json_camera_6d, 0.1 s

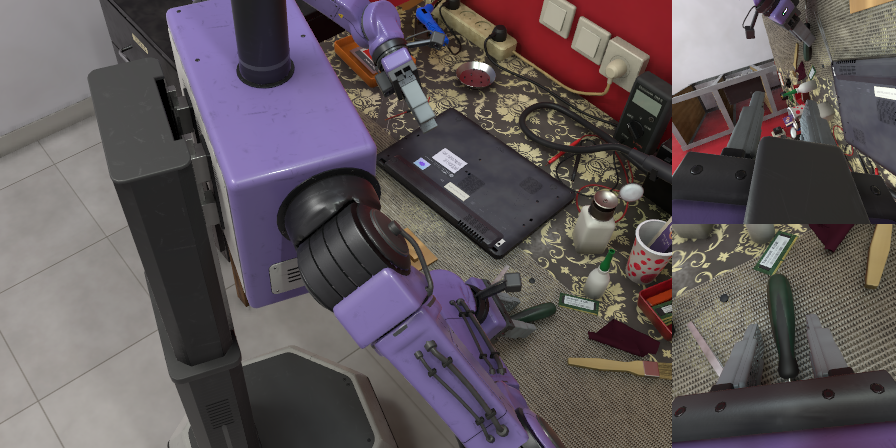R 308 158 1255, 73 20 65, 32 74 -60, 45. L 159 -183 1298, 42 87 -26, 21 19 96, 40. Base. Camera 1096, -1 -63 -78
{"right": {"position": [0.308, 0.158, 1.255], "rotation": [0.597, -0.646, -0.475, 0.321, 0.735, -0.597], "gripper": 0.045}, "left": {"position": [0.159, -0.183, 1.298], "rotation": [-0.885, 0.454, 0.099, 0.206, 0.193, 0.959], "gripper": 0.040}, "base": [0.000, 0.000, 0.000]}

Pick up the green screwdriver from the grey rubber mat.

{"right": {"position": [0.308, 0.160, 1.257], "rotation": [0.602, -0.644, -0.472, 0.321, 0.736, -0.596], "gripper": 0.044}, "left": {"position": [0.159, -0.182, 1.298], "rotation": [-0.886, 0.453, 0.097, 0.204, 0.194, 0.960], "gripper": 0.040}, "base": [0.000, 0.000, 0.000]}
